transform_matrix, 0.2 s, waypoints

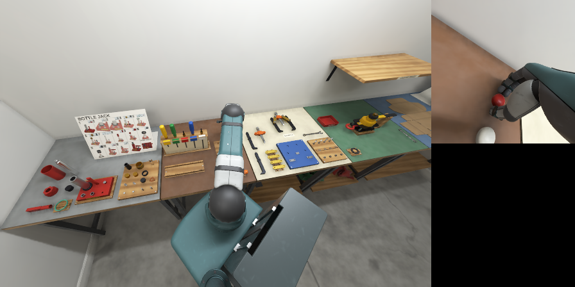R 512 -556 15, 0 0 -100, 61 -79 0, 34, tips 15 23 125, 21 71 125, 4 72 125. Base. Head -46 52. Camera -8 119 866, 43 -44 -79, -72 -70 0
matrix: 0.790 0.613 0.002 0.512 0.613 -0.790 0.000 -0.556 0.001 0.001 -1.000 0.015; gripper: 0.034; thumb: 0.015 0.023 0.125; index: 0.021 0.071 0.125; middle: 0.004 0.072 0.125
base: 0.000 0.000 0.000
head: -0.799 0.907

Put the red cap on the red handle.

matrix: 0.796 0.606 0.002 0.512 0.606 -0.796 -0.002 -0.555 0.001 0.002 -1.000 0.015; gripper: 0.022; thumb: 0.015 0.030 0.125; index: 0.021 0.066 0.125; middle: 0.004 0.067 0.125
base: 0.000 0.000 0.001
head: -0.798 0.907
